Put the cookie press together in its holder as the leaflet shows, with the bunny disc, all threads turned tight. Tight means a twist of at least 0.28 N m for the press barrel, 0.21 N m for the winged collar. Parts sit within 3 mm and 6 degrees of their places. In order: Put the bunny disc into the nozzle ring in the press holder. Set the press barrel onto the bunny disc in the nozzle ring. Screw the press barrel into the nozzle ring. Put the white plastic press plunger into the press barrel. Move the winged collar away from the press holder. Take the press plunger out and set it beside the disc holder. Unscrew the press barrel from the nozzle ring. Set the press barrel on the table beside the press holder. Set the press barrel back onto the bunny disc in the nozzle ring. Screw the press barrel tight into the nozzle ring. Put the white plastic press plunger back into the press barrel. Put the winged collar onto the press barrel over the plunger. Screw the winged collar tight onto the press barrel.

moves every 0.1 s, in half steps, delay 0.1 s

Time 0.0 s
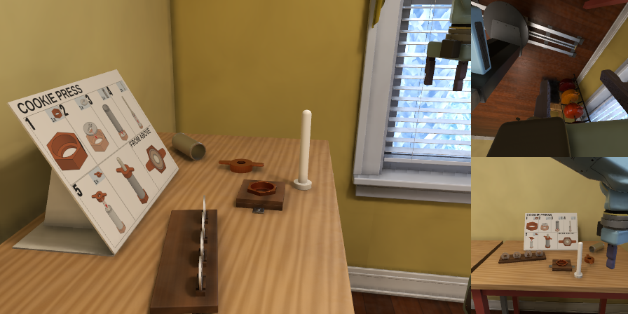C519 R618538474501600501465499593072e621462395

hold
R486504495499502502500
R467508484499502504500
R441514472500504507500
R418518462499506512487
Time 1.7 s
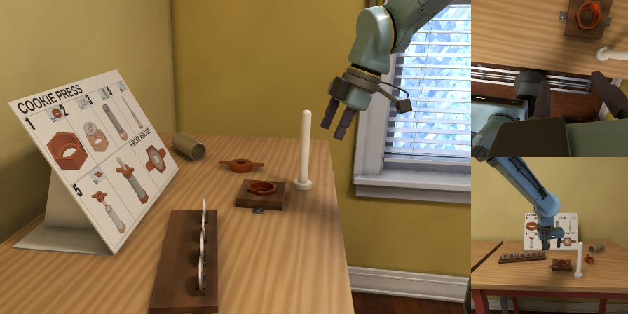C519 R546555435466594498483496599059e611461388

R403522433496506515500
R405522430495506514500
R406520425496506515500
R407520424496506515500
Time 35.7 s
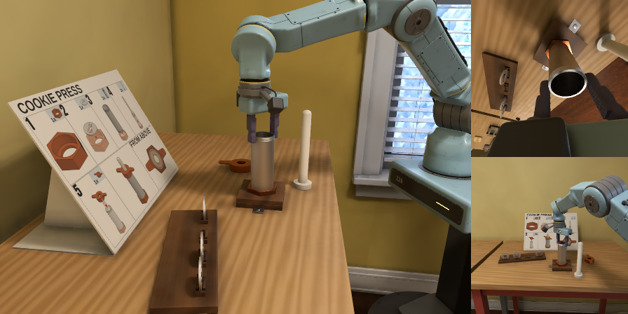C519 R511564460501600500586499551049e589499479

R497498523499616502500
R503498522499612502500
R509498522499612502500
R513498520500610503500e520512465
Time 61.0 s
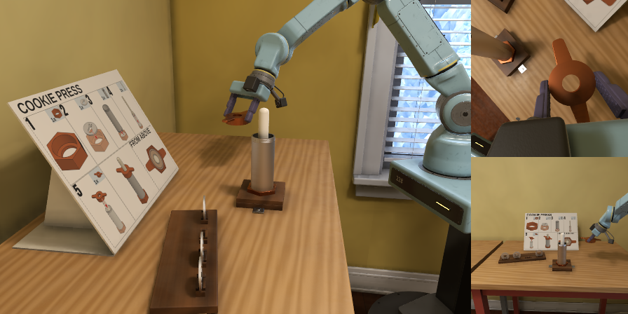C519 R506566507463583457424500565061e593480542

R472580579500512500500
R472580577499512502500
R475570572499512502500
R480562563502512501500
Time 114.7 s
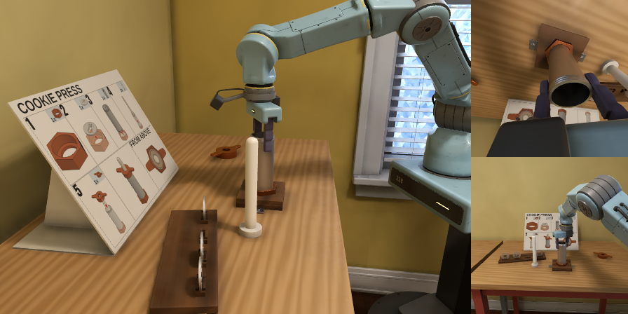C519 R514569469501600499529499404050e593500473

R503498502502518501500
R503498502500514500500
R503498502499514502500
R502498501500514500500
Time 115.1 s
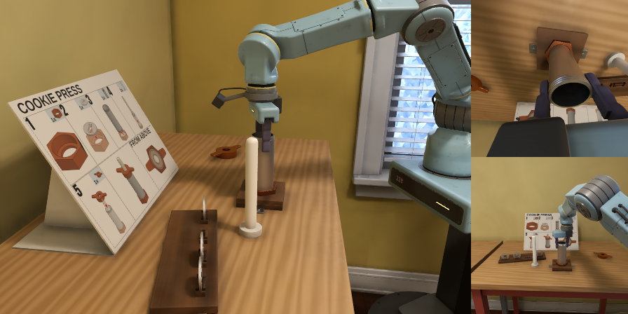C519 R515569470501600500517499401050e594500471

R503498500502516501500
R503498500502516501500
R504500501500514500500
R502500501500514500500
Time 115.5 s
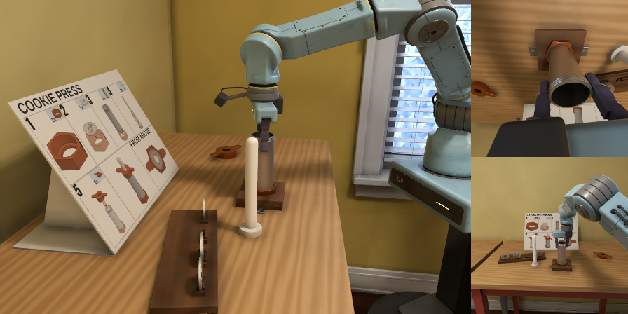C519 R516569470500600500505500400050e595500470

R503498500500516500500
R503498500500518500500
R504498501500518500500
R503498500500514500500
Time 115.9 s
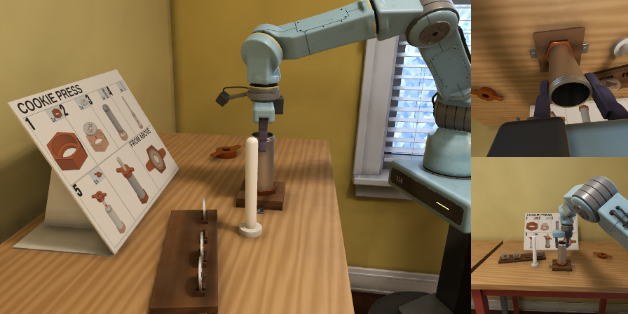C519 R516569470500600500494500400050e596501468

R502500501500508500500
R502500501500508500500
R502498501500510500500
hold
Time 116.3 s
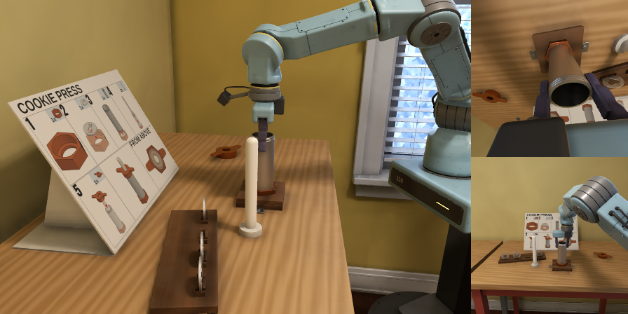C519 R517569470500600500491500400049e596501468

R500500500500500500500
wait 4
R500500500500500500514
hold
hold
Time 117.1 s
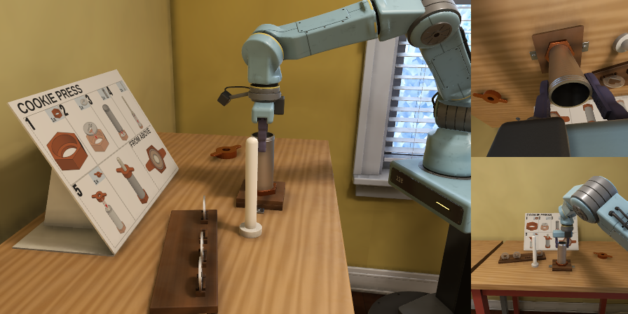C519 R517569470500600500490500400053e596501468

hold
R500498500
R501484506
R501468511500498500500
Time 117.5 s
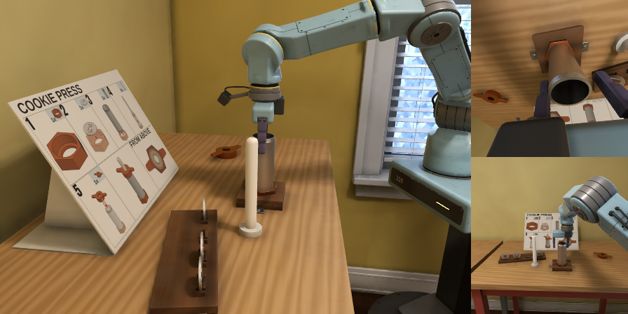C519 R517568470500600500490500400064e597500468

R499448504500484503500
R497436490499466504492
R495444476500440507500
R493462470500418510500
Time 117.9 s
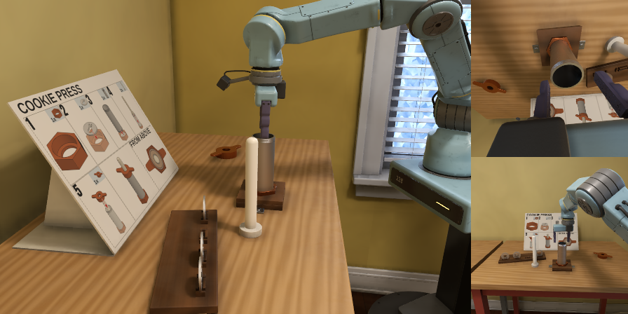C519 R516558470498600500503500400063e598496472

R495472461502406514500
R496476456503404515500
R498480453506404515500
R498484453508406516500
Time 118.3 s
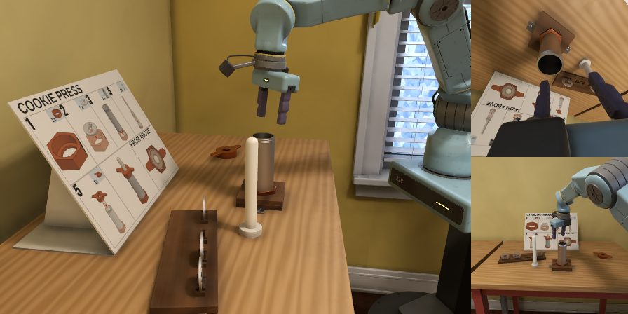C519 R515551461488599496571506430056e601489477

R503486450509404517500
R508488450512406517500
R510494447515406519500
R515498448517406521500
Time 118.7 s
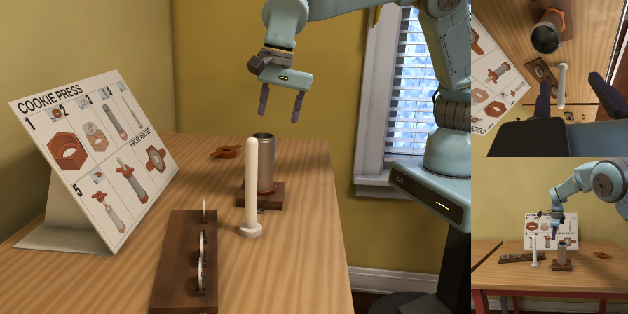C519 R516548450479598493598521495056e604486479

R520502447520406520500
R521506450521408521500
R524512453523410523500
R527518455527410523500
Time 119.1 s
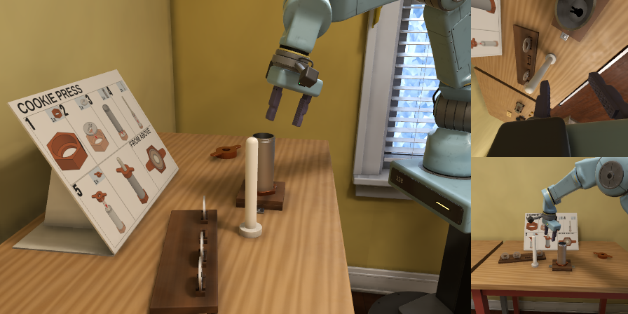C519 R519548440471595489578530555056e607484480

R530522458529410525500
R530528460531412526500
R530532465532416524500
R530534468532418524500
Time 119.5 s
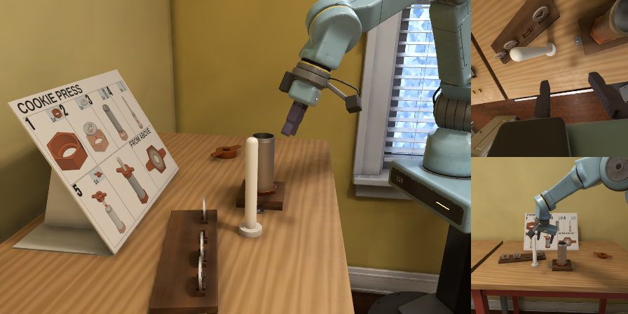C519 R525553431461591486519523595056e610481480

R524530475527434521500
R518522483519454515500
R510514490511474509500
hold
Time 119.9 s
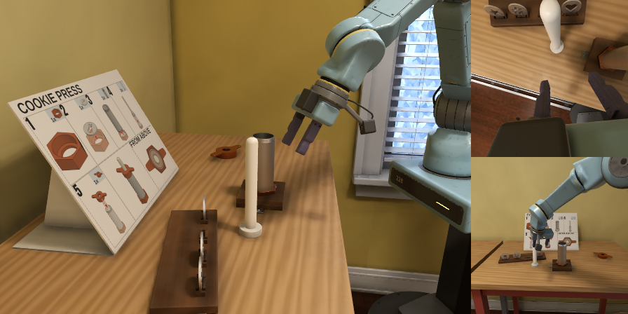C519 R531559425455588483468502595056e612481480

R500500500
hold
R498500499500500500486
R482504497498500503500
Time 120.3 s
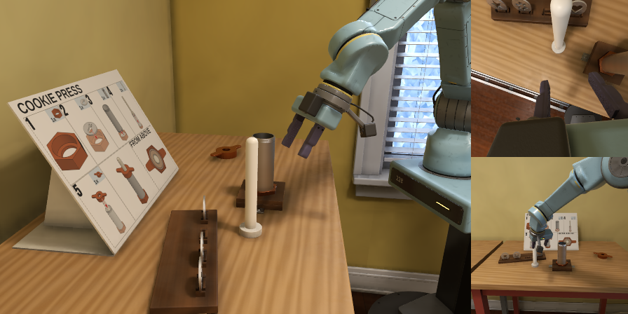C519 R531560424455587483464500593055e612481480

R460508492497500508500
R444512487497500510500
R435510483496500512491
R434512487496502509500
